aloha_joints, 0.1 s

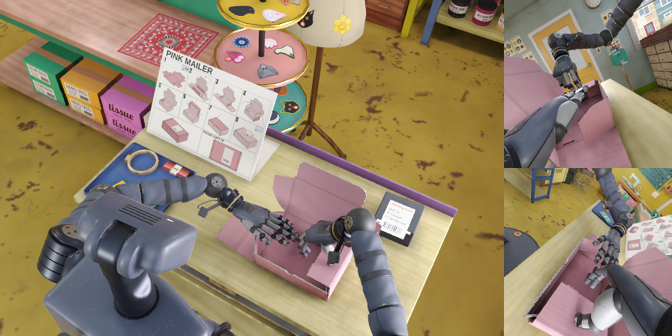R joints 62 41 -61 92 91 -79 -49, 521 -148 942, 1 -12 -99, -4 99 -12, 55, tips 15 13 124, 24 82 126, 6 83 125, -10 40 66, -22 39 60. L joints 48 33 -64 80 124 -52 -68, 499 11 882, -16 -52 -84, -15 85 -50, 28, tips 55 -104 74, 27 -141 100, 4 -153 102, -17 -145 97, -40 -123 85. Torso joints 722. Base. Camera -199 -405 2190, 54 35 -76, 56 -83 1
[0.831, 0.576, -1.125, 1.392, 2.162, -0.911, -1.182, 0.29, 0.055, -0.104, 0.074, 0.027, -0.141, 0.100, 0.004, -0.153, 0.102, -0.017, -0.145, 0.097, -0.040, -0.123, 0.085, 1.074, 0.710, -1.072, 1.598, 1.588, -1.378, -0.851, 0.57, 0.015, 0.013, 0.124, 0.024, 0.082, 0.126, 0.006, 0.083, 0.125, -0.010, 0.040, 0.066, -0.022, 0.039, 0.060, 0.722, 0.000, 0.000, 0.000]

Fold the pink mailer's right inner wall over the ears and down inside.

[0.829, 0.586, -1.117, 1.387, 2.173, -0.930, -1.183, 0.29, 0.055, -0.104, 0.074, 0.026, -0.144, 0.096, 0.004, -0.153, 0.102, -0.017, -0.145, 0.097, -0.039, -0.123, 0.085, 1.063, 0.710, -1.071, 1.587, 1.594, -1.367, -0.868, 0.55, 0.014, 0.015, 0.124, 0.024, 0.082, 0.126, 0.006, 0.082, 0.125, -0.010, 0.040, 0.066, -0.022, 0.039, 0.060, 0.722, 0.000, 0.000, 0.000]
